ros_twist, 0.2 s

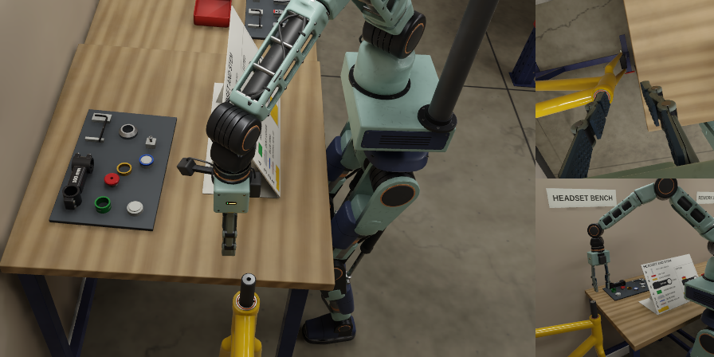R 393 438 212, 0 1 -100, -1 -100 -1, 52. Base. Camera 427 1128 1167, -9 -65 -75, -100 5 8

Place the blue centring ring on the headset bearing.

twist: {linear: {x: 0.115, y: -0.203, z: -0.040}, angular: {x: -0.01, y: -0.02, z: -0.03}}
gripper: {position: 0.052}
cmd_vel: {linear: {x: 0.000, y: 0.000}, angular: {z: 0.00}}
